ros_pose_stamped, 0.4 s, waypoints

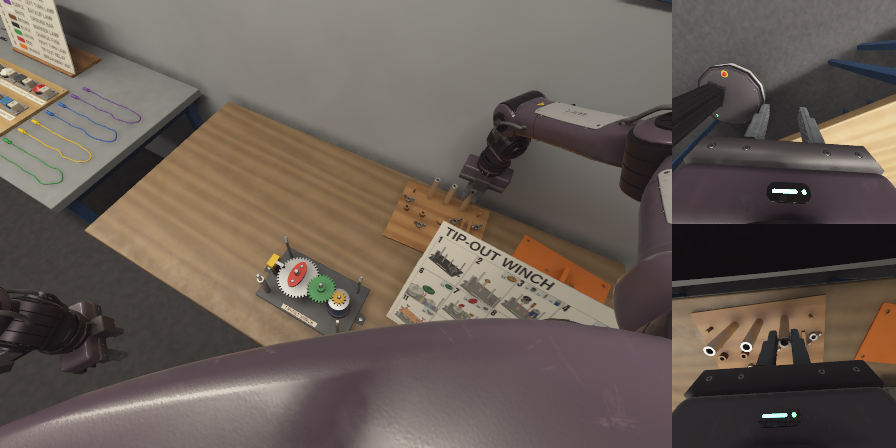R 530 -466 936, 0 0 -100, -63 -77 0, 19. L 287 417 961, 0 0 -100, 95 32 0, 41. Base. Head -10 60. Camera 121 -11 1615, 49 -9 -87, -17 -98 0
right_pose: {position: {x: 0.5296, y: -0.4657, z: 0.9357}, orientation: {x: 0.942, y: -0.336, z: 0.001, w: 0.001}}
right_gripper: {position: 0.0185}
left_pose: {position: {x: 0.2869, y: 0.4174, z: 0.9607}, orientation: {x: 0.584, y: 0.812, z: -0.001, w: 0.001}}
left_gripper: {position: 0.0414}
base: {forward: 0.0000, left: 0.0000, turn_left: 0.000}
head: {pan: -0.174, tilt: 1.047}

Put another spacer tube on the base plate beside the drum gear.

right_pose: {position: {x: 0.5300, y: -0.4658, z: 0.9487}, orientation: {x: 0.942, y: -0.337, z: 0.001, w: 0.001}}
right_gripper: {position: 0.0000}
left_pose: {position: {x: 0.2869, y: 0.4172, z: 0.9608}, orientation: {x: 0.584, y: 0.812, z: -0.001, w: 0.002}}
base: {forward: -0.0001, left: -0.0001, turn_left: 0.000}
